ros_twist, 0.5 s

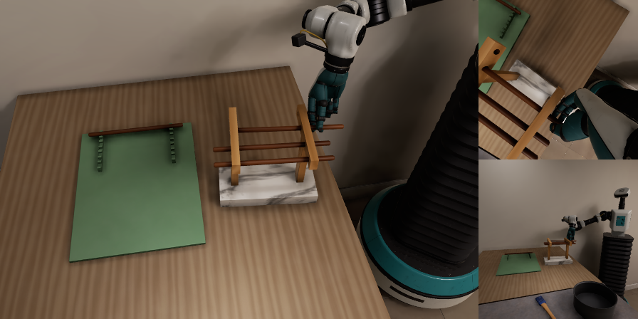R 500 -463 195, 75 31 -58, -45 -41 -79, 9, tips 16 35 125, 22 61 126, 3 59 125, -10 40 66, -21 39 59. Base. Camera 1218 -305 924, -57 -29 -77, -46 89 1

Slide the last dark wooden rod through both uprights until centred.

twist: {linear: {x: -0.049, y: 0.087, z: 0.003}, angular: {x: 0.00, y: 0.00, z: 0.00}}
gripper: {position: 0.024}
thumb: {thumb_x: -0.002, thumb_y: -0.020, thumb_z: 0.000}
index: {index_x: 0.004, index_y: 0.007, index_z: -0.002}
middle: {middle_x: 0.007, middle_y: 0.010, middle_z: 0.000}
ring: {ring_x: 0.000, ring_y: 0.000, ring_z: 0.000}
little: {little_x: 0.000, little_y: 0.000, little_z: 0.000}
cmd_vel: {linear: {x: 0.000, y: 0.000}, angular: {z: 0.000}}
